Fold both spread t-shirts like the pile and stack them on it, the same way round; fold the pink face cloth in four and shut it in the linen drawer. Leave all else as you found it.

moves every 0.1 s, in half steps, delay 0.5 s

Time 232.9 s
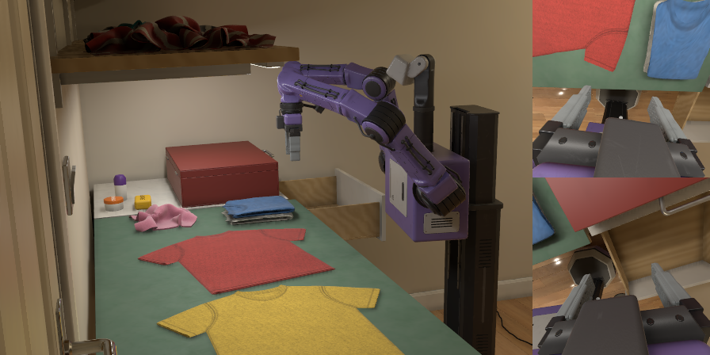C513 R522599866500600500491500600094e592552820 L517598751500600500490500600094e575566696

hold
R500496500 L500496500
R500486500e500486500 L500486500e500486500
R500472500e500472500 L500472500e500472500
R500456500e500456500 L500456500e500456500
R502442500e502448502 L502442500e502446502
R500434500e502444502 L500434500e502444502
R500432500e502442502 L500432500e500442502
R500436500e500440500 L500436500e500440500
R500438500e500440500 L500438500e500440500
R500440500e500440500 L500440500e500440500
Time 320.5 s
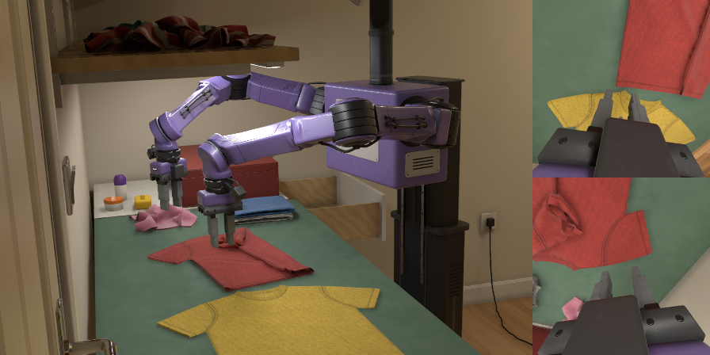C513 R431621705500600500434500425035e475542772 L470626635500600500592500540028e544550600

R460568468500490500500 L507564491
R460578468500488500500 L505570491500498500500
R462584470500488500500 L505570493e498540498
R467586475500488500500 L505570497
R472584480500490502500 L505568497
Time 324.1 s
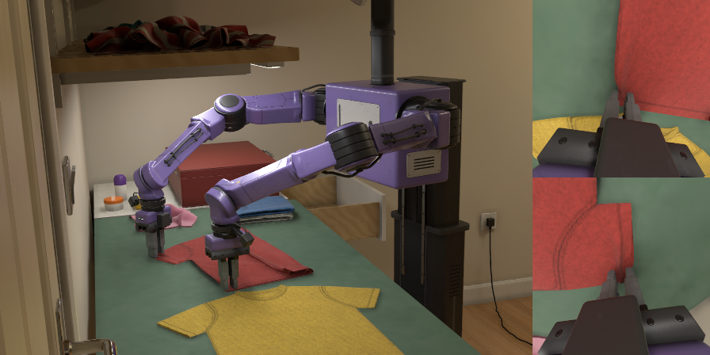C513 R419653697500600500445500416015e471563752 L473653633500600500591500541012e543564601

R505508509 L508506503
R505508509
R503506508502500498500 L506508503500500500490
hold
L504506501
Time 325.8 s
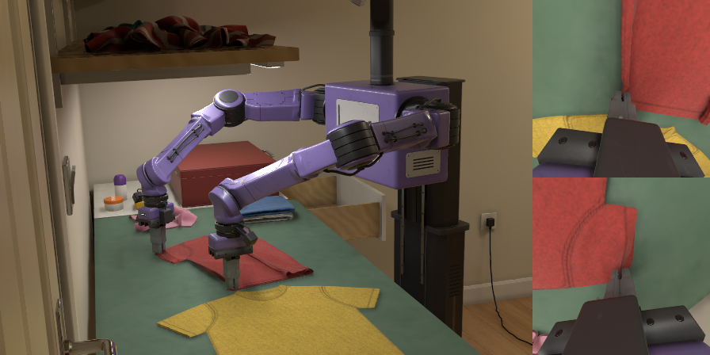C513 R421650699499600499441498419004e471559757 L475653634499600499591501541002e544562599

R564444531493530507500e528452577 L521484509494500511500
R574450534493532507500e532456577 L525486510494500513500
R582458538495532509500e536462576 L529488510494500513500
R589468541495534509500e538470576 L531490512494500513500
R593478543495534509500e538480574 L533492513494500513500
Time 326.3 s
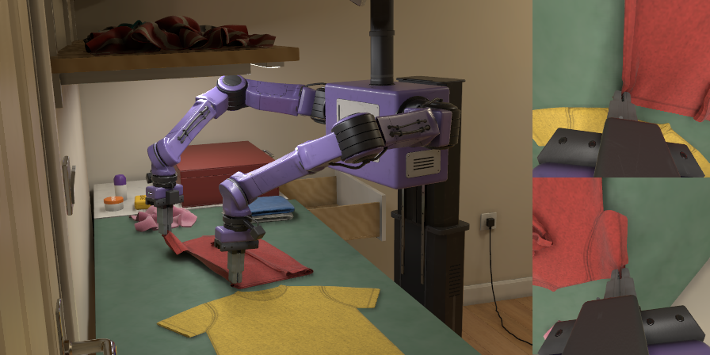C513 R426637702494600495428492431004e473548768 L477649635492600496591509541002e546558597

R593490543495534509500 L532496515494500513500
R593502543495534509500 L532498515494500513500
R589516541497534510500 L531502512492500513500
R586528538497534510500 L531506512492500513500
R580540535497532510500e513514526 L528508514494500513500e507502495
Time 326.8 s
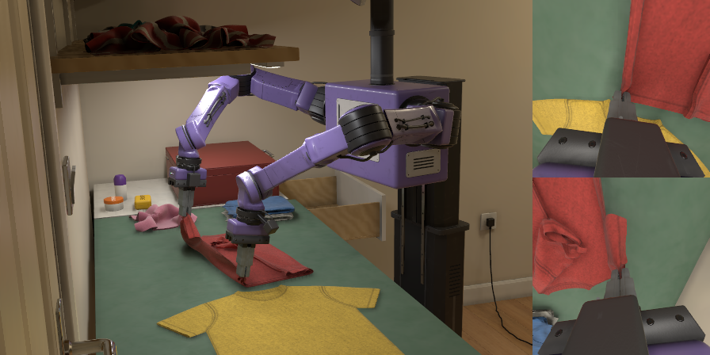C513 R443627709485599492415483450004e481539786 L483646637482598492589520540002e550553593

R574546533497532510500e504518513 L525510511494500513500
R567552529499530510500e495518503 L523512511494500513500
R557556526499530510500 L519512509494500513500
R548558521499530510500 L517514508494500511500
R540558518499528510500 L513514506494500511500
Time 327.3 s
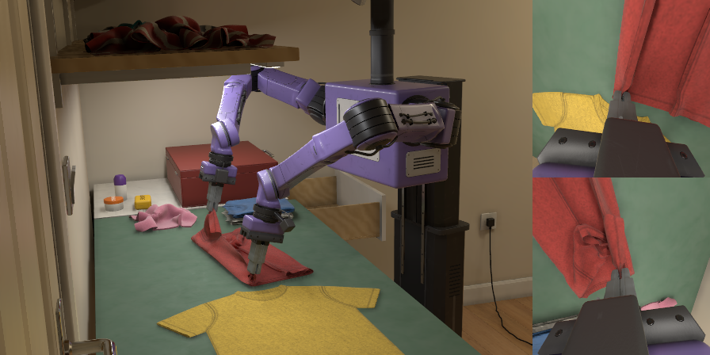C513 R460629717477597493407476472004e486538796 L489646639473595487587530539002e552551592

R531554512499526508500 L511514506497500510500
R523548509501524508500 L507512505497500510500
R515540506501522508500 L506508503497500510500
R510532503501520508500 L504506501497500510500
R504520501499514506500 L502504500
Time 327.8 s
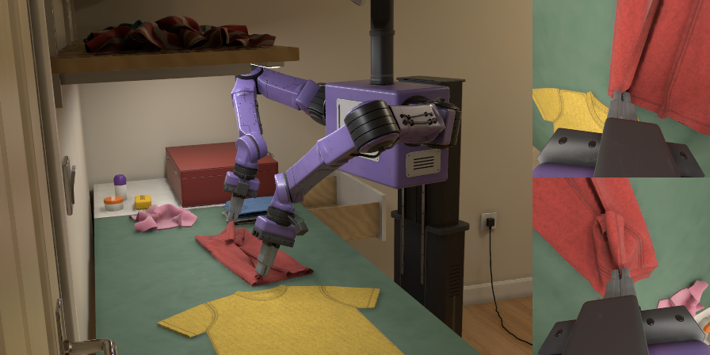C513 R471638723470595497405470490004e485541795 L493648641465592484584538538002e552552592

R502510500
hold
hold
hold
hold
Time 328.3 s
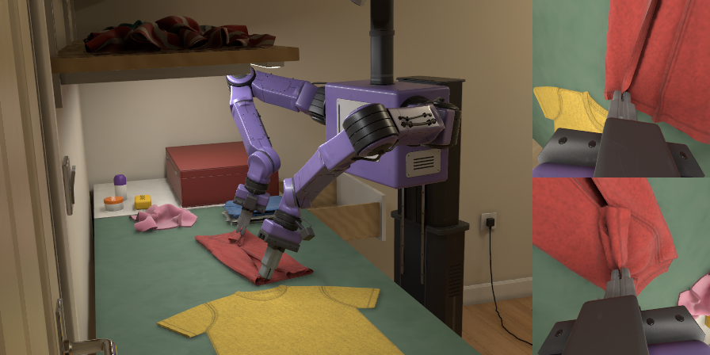C513 R476648725464593504407463507004e479544785 L494650642459589482581545537002e552554592

hold
R506486499499502496523 L506490503498500500522
R510472499499502490528e514492528 L514482504498500498526
R518466504498500484500e523488541 L523478509501500494500
R519466509499498480500e528492548 L532480515503500490500
R517468510499492478500 L530480514506500485500
R509466509499486476503 L525480511509500481504
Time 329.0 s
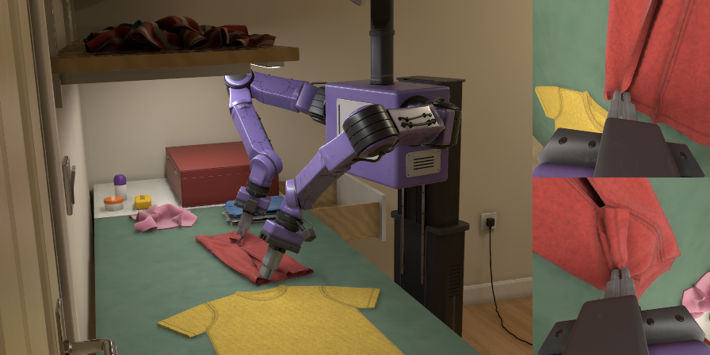C513 R476649725463593504408463509007e479544785 L494650642458589481581546537004e552554592

R499462508499480476500 L515478506509500479500
R495458509499478476500 L511476506511500477500
R491452507499476478500 L509472505511500477500
R489450505501474480504 L509468507511500477504
R483446504502472484500 L509464507511500477500
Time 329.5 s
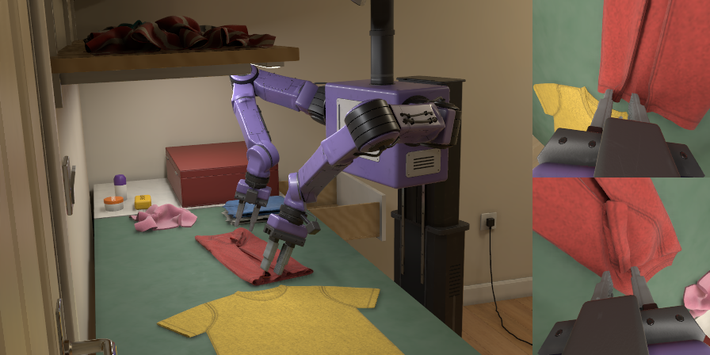C513 R479642726474597503404474508035e484543794 L499647644463591483583541537032e553550591

R479444503502470488500 L505458509509500479503e508484497
R473442502501470490500 L503450508509500479500
R469440502503470490503 L503444510509500479500
R467440502503472490500 L503438510509500479500
R465440501503472490500e504490501 L500434512509500481505
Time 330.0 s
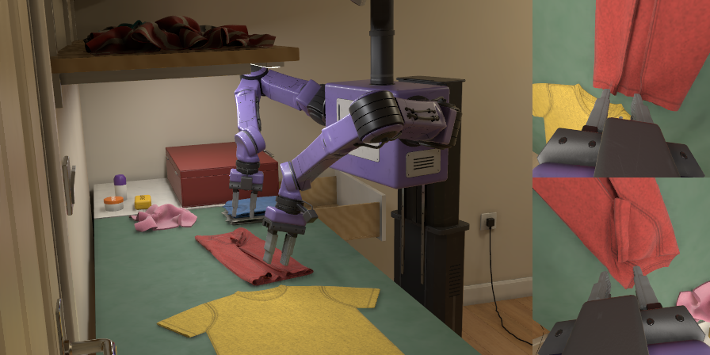C513 R478634727488599499401488494039e490543803 L501642645476596489588527540036e555546591

R464442499501474492500 L500434512508500483500
R466446499501476492500 L498436512508500485500
R474462498 L501454508506500489500
R486478498500490498503 L499474504
hold
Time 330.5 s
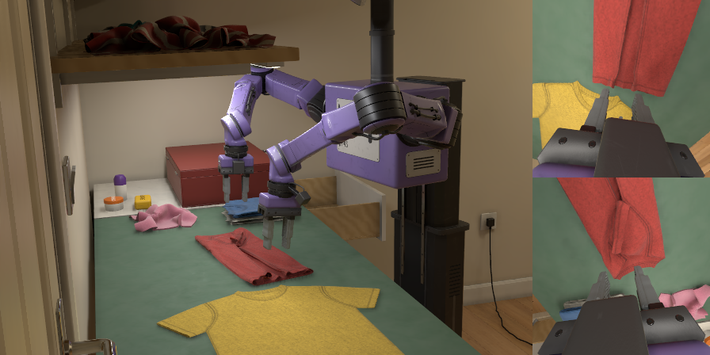C513 R473623728496600499404496474042e493541806 L502632647490599495591511541039e556542591

hold
hold
hold
hold
R500500500 L500500500
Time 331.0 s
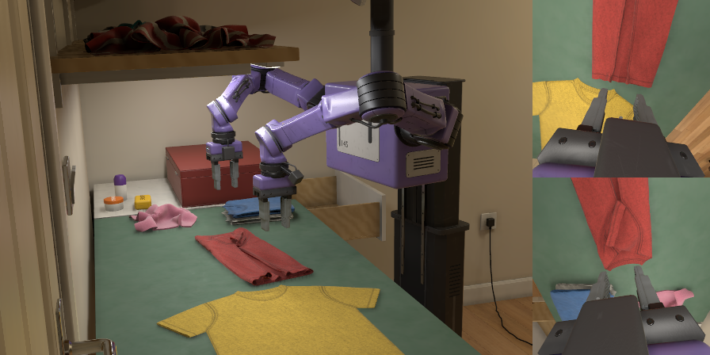C513 R467614728500600500408500460045e493539805 L502621649499600499591501541044e557537592

hold
hold
B504500500
B515500500
B527500500
B531500501
B522500501
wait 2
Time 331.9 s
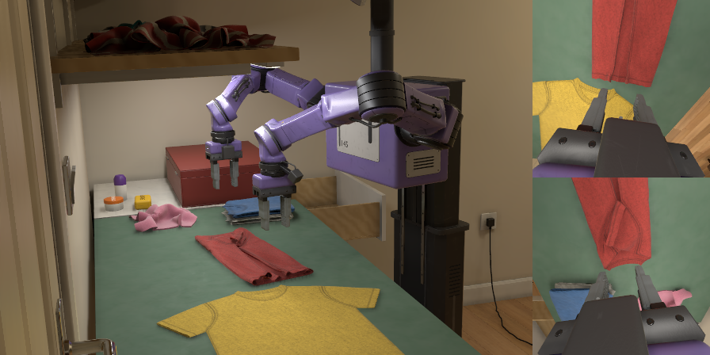C513 R467613727500600499409500460045e493539805 L502621649500600499591501541044e557537592

R515492508500500502500
hold
hold
hold
hold
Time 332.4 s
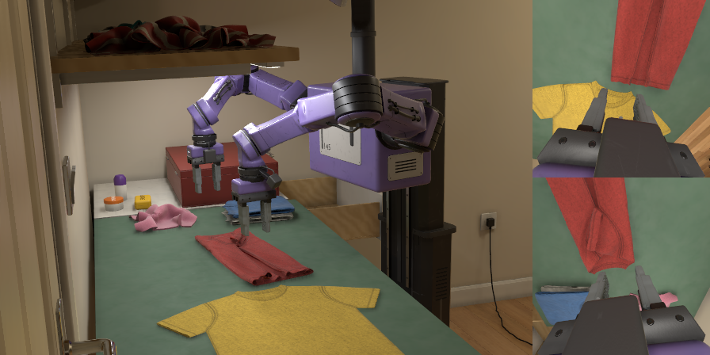C513 R455614721501600500409501459045e483539800 L491622643501600500591500541044e547537587

hold
hold
hold
hold
hold
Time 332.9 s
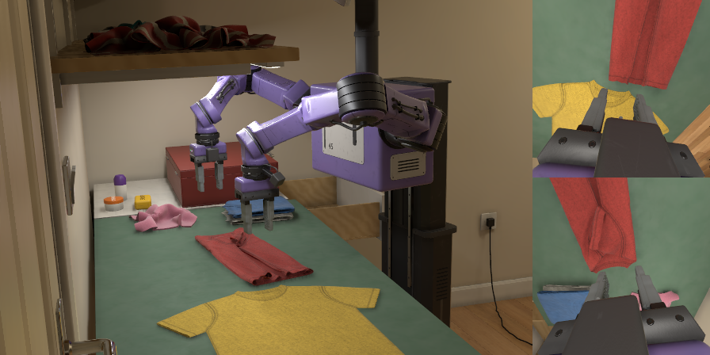C513 R456614722501600500409501460045e483539800 L491621643500600500591500541044e547537587

R501498496 B500500498
R501498496500498500500 L500498502 B500500496
R499500494 L497500504 B500500494
R499500492 L495500505500502500500 B500500492
R497500490500498500500 L495500507 B500500490
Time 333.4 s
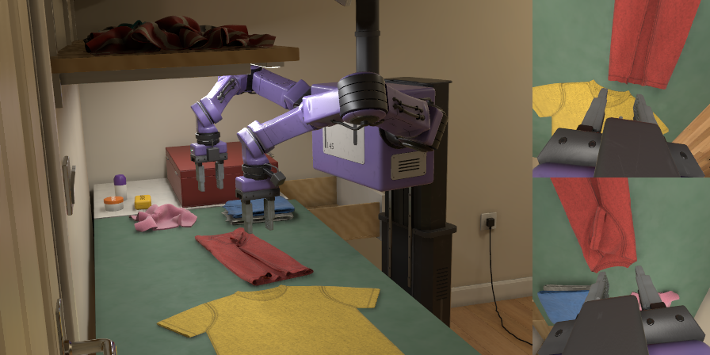C513 R457613722500600500409500459045e483539800 L492621644500600500591500541044e547537587

R498500486500496500500 L497500508500504500500 B500500488
R498500484 L497500508 B500500487
R497500477500494500500 L497500508 B500500485
R498500473500494500500 L495500507500502500500 B500500484
R496500471500492500500 L495500507 B500500482
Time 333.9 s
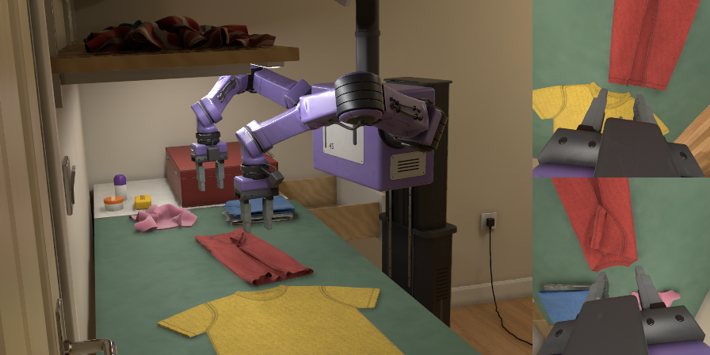C513 R457613723501600500408501460045e485538800 L490621646500600500592500539044e544537588

R496500467500492500500 L495500505500502500500 B500500481
R495500465498492500500 L497500506 B500500480
R493500461498492500500 L497500506500502500500 B500500479
R494500459500490500500 L497500506 B500500477
R492498456500490500500 L497500506500502500500 B500500477
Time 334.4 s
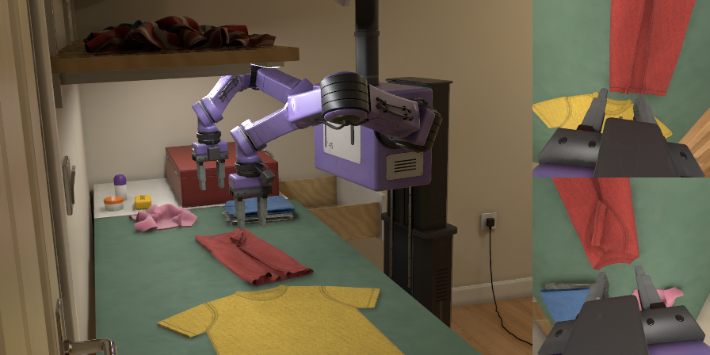C513 R458613726501600500407501462045e487535801 L487621652500600499595500533044e536537592

R494500455500488500500 B500500476
R493498451498488502500 B500500476
R493500449498488502500e474494458 L500498502 B500500475
R491500448500488500500e472496458 B500500476
R491500446500488500500 B500500475
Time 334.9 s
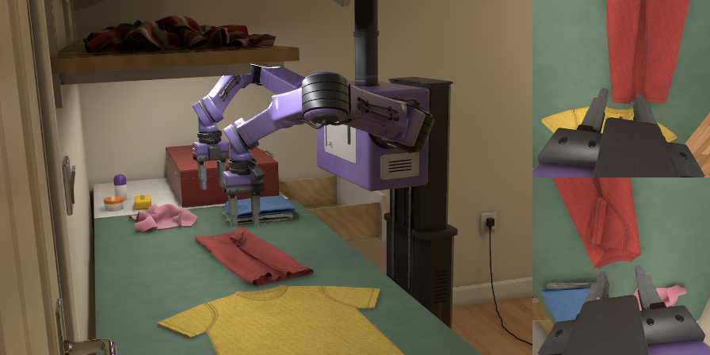C513 R458613728501600500407501464045e490532801 L483621659500600499597500525044e528537595

R491500446500486500500 L500500502 B500500475
R492500444498486500500 B500500476
R491500446498486500500 L500500500 B500500477
R491500446500488500500 B500500477
R491500448500488500500 L500500498 B500500477
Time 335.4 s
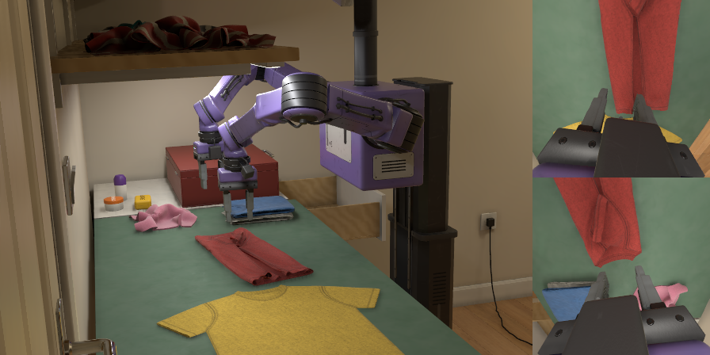C513 R458613729500600500406500465045e493530800 L479621669500600499599500515044e518537601

R491500448500488500500 B500500478
R493498451498488502500 L501500496 B500500480
R492500453498488502500 L503500496 B500500481
R492500453500490502500e479506465 L503500494 B500500482
R492500456500490500500 L503500494500498500500 B500500483
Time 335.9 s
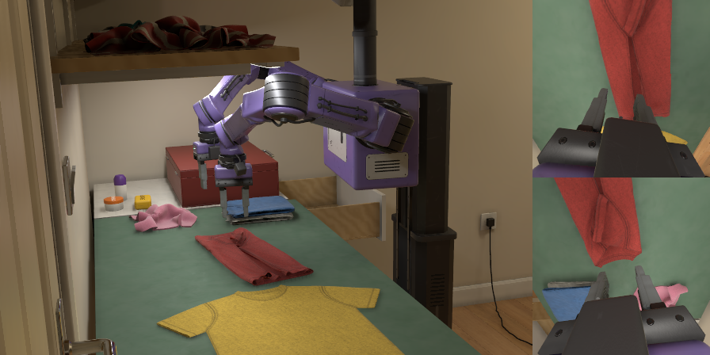C513 R458613729501600500407501464045e495529798 L476621678500600499600500507044e509537606

R494500459500490500500 L501500494 B500500485
R493500461500490500500 L501500494 B500500487
R495500465500492500500 L501500492500498500500 B500500489
R496500467500492500500 L501500492 B500500490
R496498471 L501500492500498500500 B500500492
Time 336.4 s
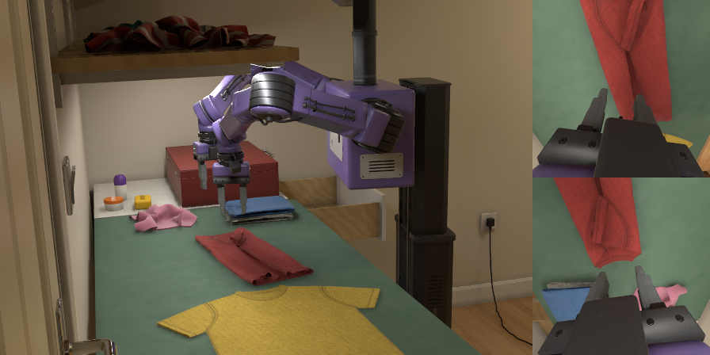C513 R458613728500600500407500464045e498528796 L474621685500600499600500499044e502537611

R495498475500494500500 L501500492500498500500 B500500494
R497500479 L501500492 B500500496
R498500484500496500500 L501500490500498500500
R498500488 L503500490500498500500
R499500490498496500500 L503498492
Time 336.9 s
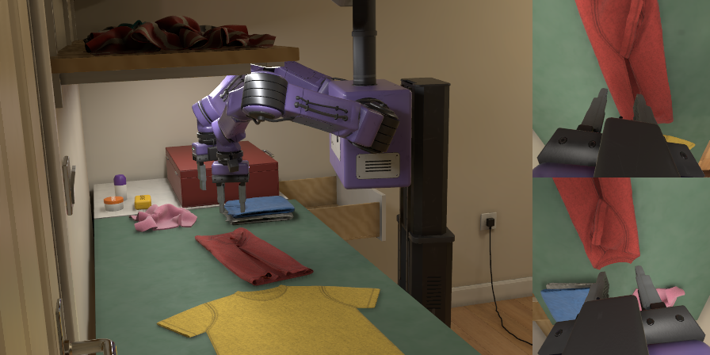C513 R458613726501600500407501463045e498529793 L474621688500600499600500496044e498537614

R499500492 L501498494500498500500
hold
L500500498
hold
hold
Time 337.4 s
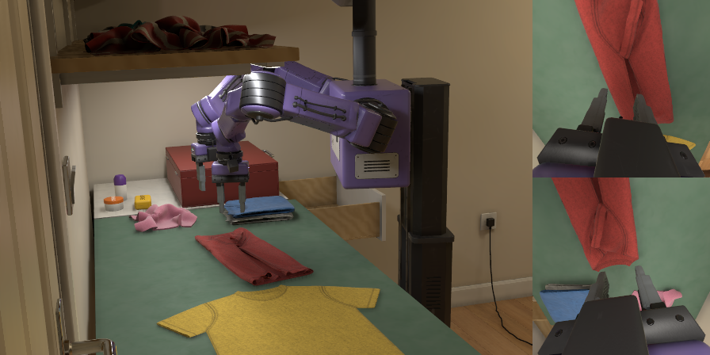C513 R457613724501600500408501461045e498529791 L474621688500600500600500496044e498536613

R500500500500498500497 L502500500500498500500
R492500501500492500497 L507500507500488500500
R484500500498482498500 L512500514502478500500
R478502499498474498500 L517500521502468502500
R476502499496470497500 L519502525504464503497
R476504501496468497500 L520502527502460502500
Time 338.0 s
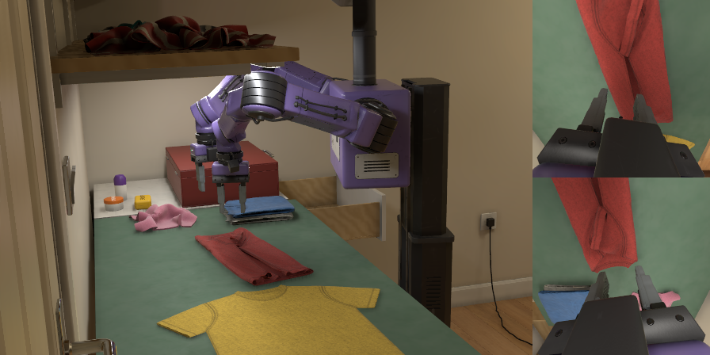C513 R457613723501600500409501460045e498530790 L474621687500600500600500497044e498536613

R474504500496468497500 L518502529504458503500e497486524
R474506500498466498500 L518502531504456501500
R474508500498466498497 L516504532504454501500
R476510501498464498500 L515506534504454503500
R478510499496464497500 L515506536504454503500
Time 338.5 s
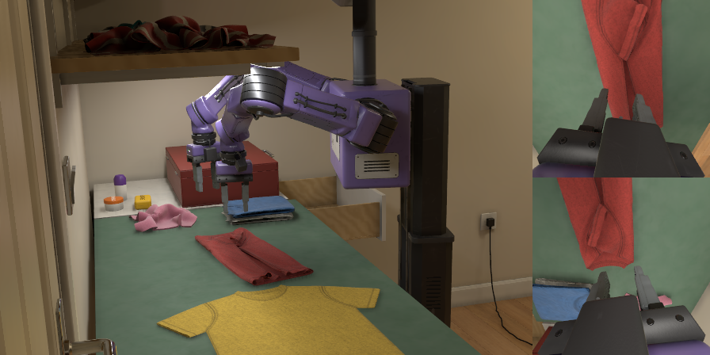C513 R454614723502600499414501449042e496532790 L476621690499600500599501511041e498534615

R480512501496462497500 L513508538504452503500e496480542
R482512501496460497500 L511508540504450503497e496484544
R484514502496460497500 L508508542504450503500e495486548
R486516502496460497497 L508510544504450503500e497486552
R488516500496460497500 L506510543504450503500
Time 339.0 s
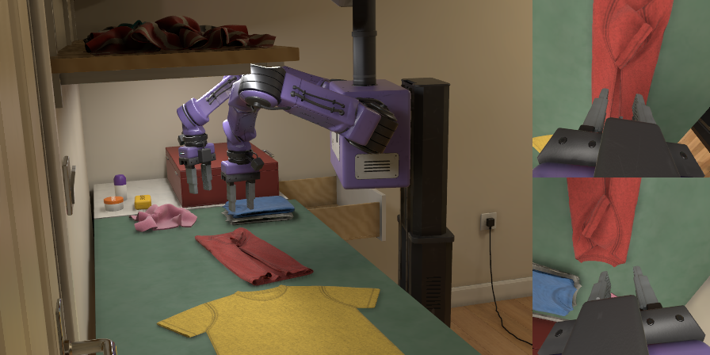C513 R449615723504600498428502430039e494536789 L479622696497600502591502541041e498530621

R490516503496460497500 L506510545504450503500
R495518503499460496500e492532499 L502510547504448503500
R497518504499460496500e494526499 L502512547504448503500
R499518504499460496500e494526499 L500514546504448503500
R501518504498460498500e494520497 L499514548506450503497
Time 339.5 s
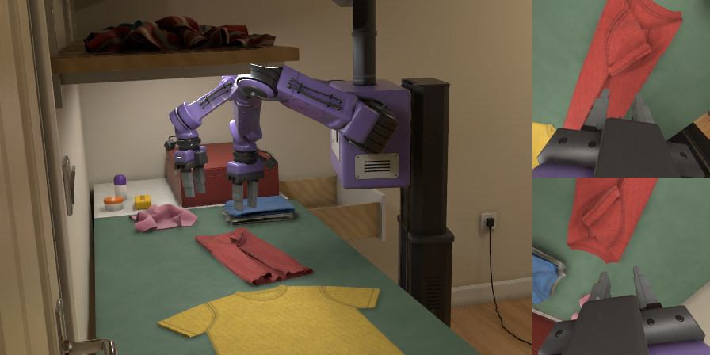C513 R445617723507600497450501414038e492542788 L482624704494600503572502569038e497527631

R501520504498460498500e496522499 L497514548504450503500
R503524505500460498500e496520497 L497514548504450503500
R505526505501462496500e495524495 L493514548501450504500
R505528505501462496500 L491516549501452504500
R505532505501462496500 L487518553501452504500
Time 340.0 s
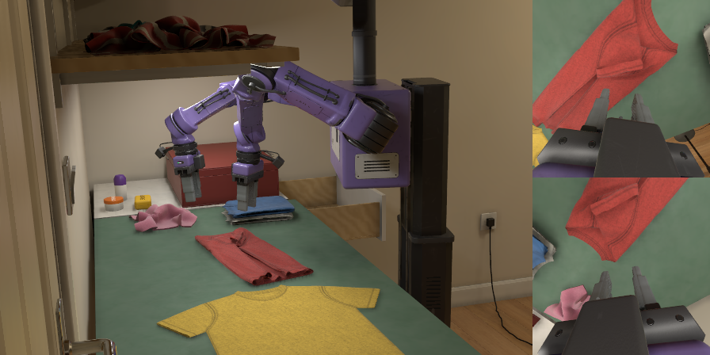C513 R444621724511599498475501403036e490547787 L482626713492600502543502590038e497524643

R505534507500464498500 L484520554501454504500e509518566
R507538505500464498500 L483524552501456506500e502532559
R505540505500466498497 L483528550501456506500e495544552
R507546505501466496497 L483534548501458504500e491552547
R505552505500470498500 L482540546499458504500e488562543
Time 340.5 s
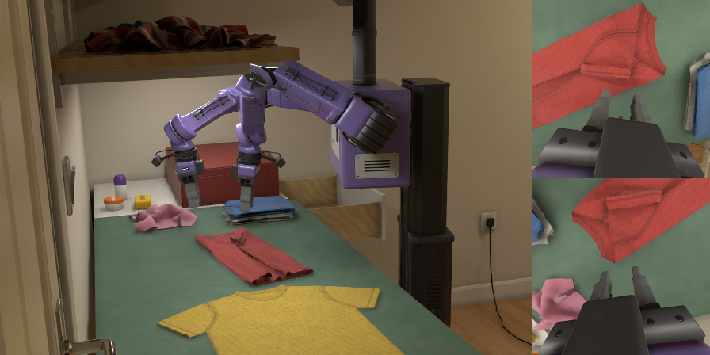C513 R445626724513599501503501400036e490551787 L481629722489599500510501599035e499523657

R510566503500472498500 L480558544499462504500e484580540
R510572503500476500500 L480570540500466502500e481592532
R508558503500484500500 L486560526500476502500e485576520
R504534501 Le492544511
hold
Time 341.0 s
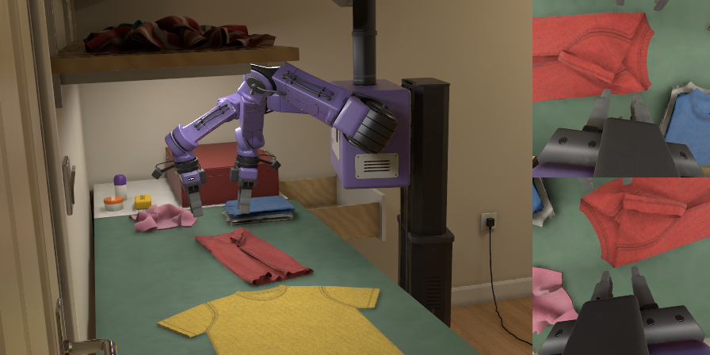C513 R446633726514599504527500404033e489557786 L478634733486599497479500598035e499529669

hold
hold
hold
R500510502 L500510502
R499520504498500500503 L502520502502500500500e494518497
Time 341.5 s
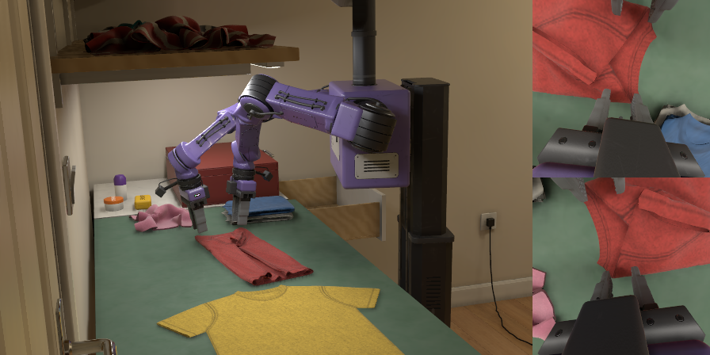C513 R447645726515599507541500409033e488564785 L474645740486599493458501591035e497545675

R499528506 L505528505e492530499
R499528506 L505530505e491534495
R499522504 Le494524497
L502512502
R500504502500500500497 L500504500
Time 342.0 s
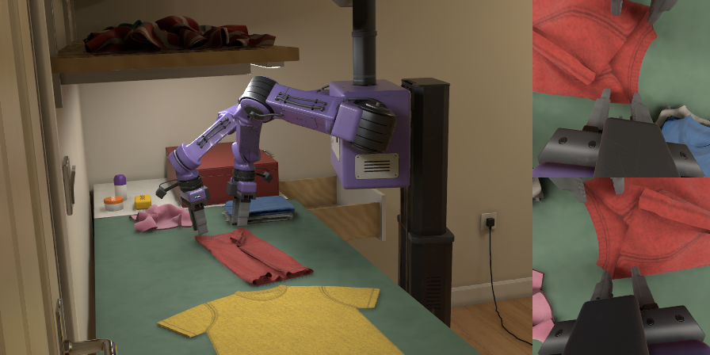C513 R447645726514599507541500409033e488564785 L474645740486599493458500591035e497545675

R500500500500500500508
hold
hold
hold
hold
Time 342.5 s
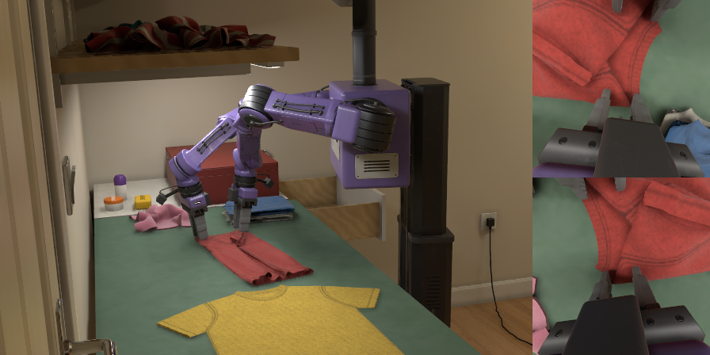C513 R447650727515599506541499409036e489566785 L475650741486599494458500591035e495550675

R500502500 L500500500
L500504500
R500504500 L498506500
R500504500 L498508500
R502506500 L498508500
R502508500 L500508500
R502508500 L500508500
R502508500 L500508500
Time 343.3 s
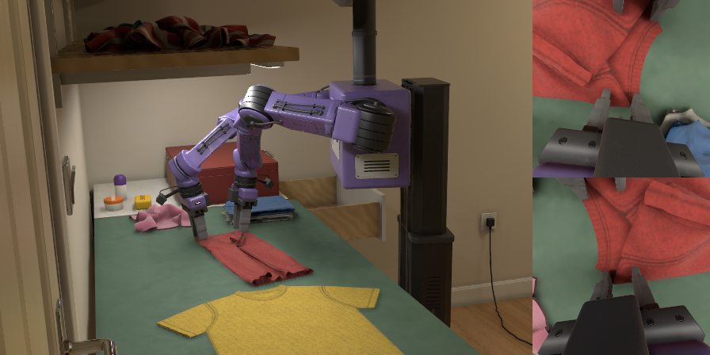C513 R447651727515599506541499409034e489567785 L475651741485599494458499591035e495550675

R502508500
hold
hold
hold
R502506500500500500494 L500504498500500498492
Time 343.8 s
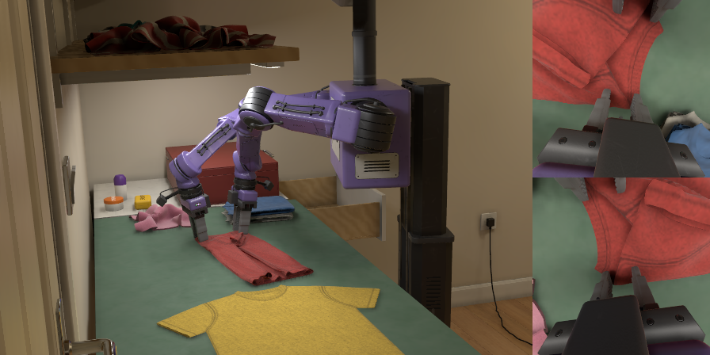C513 R447652727514599506541499409034e489567785 L475652741485599494458500591035e495551675

R502506498
R502506498502500500490 L501506496502500500493
R502506498502500500496 L501506496
R502506498502500500497 L501504496500500500495
R503506496 L501506494500500500500
R503506494500498498490 L501506494500500500495
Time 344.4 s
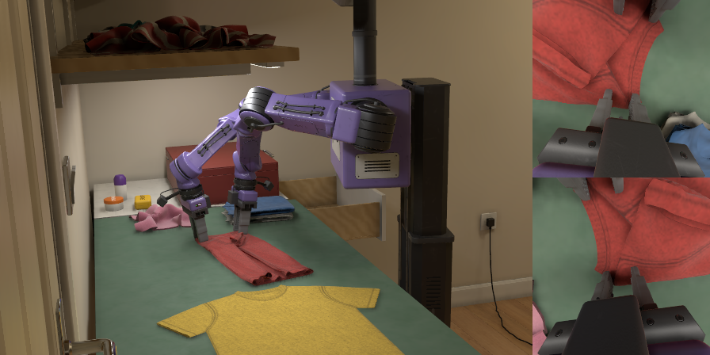C513 R447652727514599505541499409028e489567785 L475652740486599493458500591027e495551675

R503506496 L501506494
R503506496500500498497 L501506494500500500495
R503508496 L501506494
R503508496502500500497 L501506492500502500497
R503508494 L503506492
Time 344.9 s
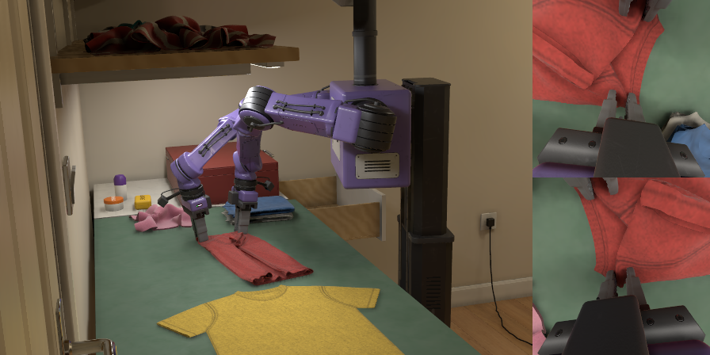C513 R448652726514599506541499409013e489567784 L476652740486599494458500591014e495551674

R503506494 L503508492
R503506494 L501508492
R503506494 L501508492
R503506494500500498490 L501506492
hold
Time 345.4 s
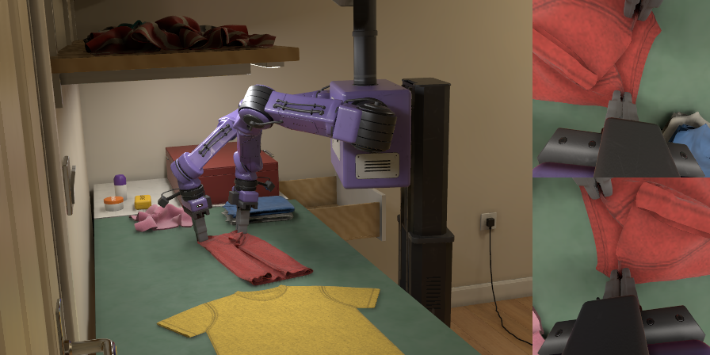C513 R448652725514599506541499409006e488567784 L476652739486599494458499591005e495550674

hold
hold
R503490496500500500500 L503490494e495500489
R503472494502500500500 L503472494500498500500e491496479
R503454492504498501500 L503454492e492482473
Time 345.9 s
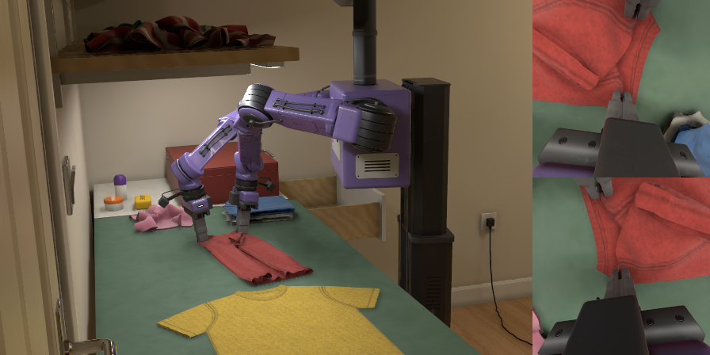C513 R449652725514599506542500409004e488567783 L476652738486599495459499591005e495549673

R505442491506498503500 L503442492504500503495e494468471
R508438487506498503500 L508438489e498456467
R510436483506500503500 L510436483506502503500e499450464
R511434477506500503500 L513434478506502503500e502446458
R514434472508498503500 L514434472508502503500e504440454
R517434464508498503500 L517434464508500503500e513432453
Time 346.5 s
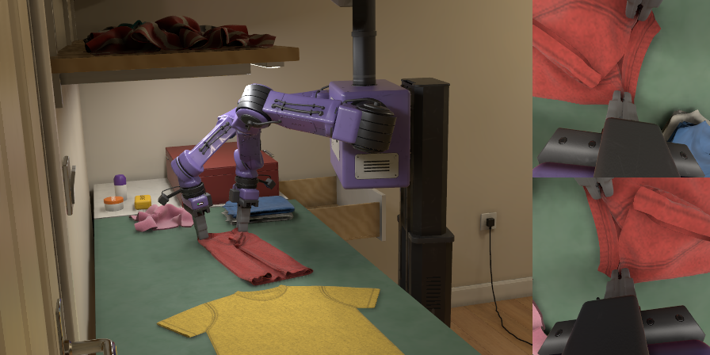C513 R449649724514599507542501409004e488565783 L476649737486599495458499591004e494548670

R520434458508498503500 L520434458506500503500e515430448
R523436453508500503500 L525436451506500503500e516436440
R526438447508500503500 L528438445506502503500
R529442439508498503500 L531442438508502503500
R532446432508498503500 L534446432508502503500
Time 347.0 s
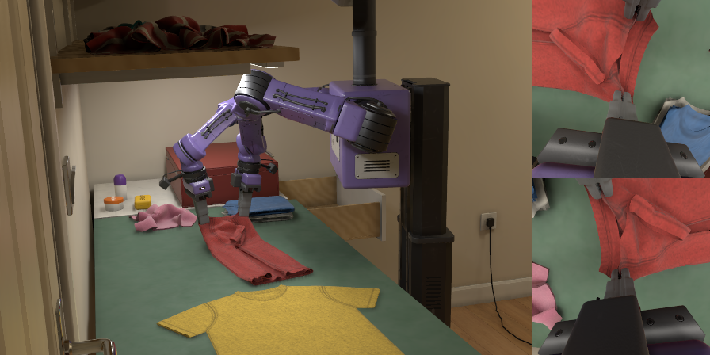C513 R451636721512599511542505410004e488557782 L478636734484599499459495591003e494539663

R536450426508498503500 L536450426508500503500e526454413
R539456423508498503500 L539456423508502503500e529460407
R542462417508498503500 L542462417508502503500e532466401
R542470413508500503500 L542470413508502503500e536472400
R543478411508500503500 L545478407506500503500e541480397
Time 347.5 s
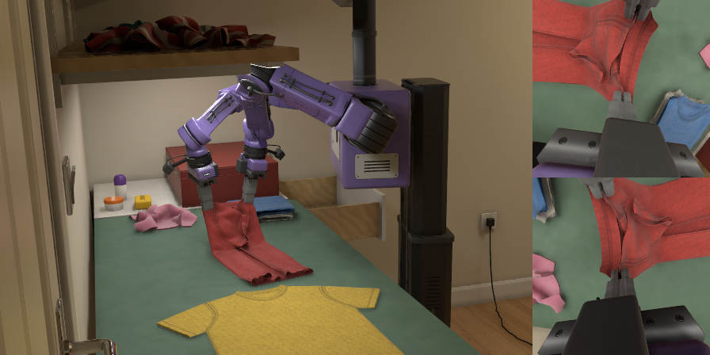C513 R455623711509598516543511410004e488548774 L483623724481598504460489591003e497525651

R542484413507498505500 L543486411506500503500
R531490436 L533492434
L519496462502500500500
L508500487
R500500500500500500500
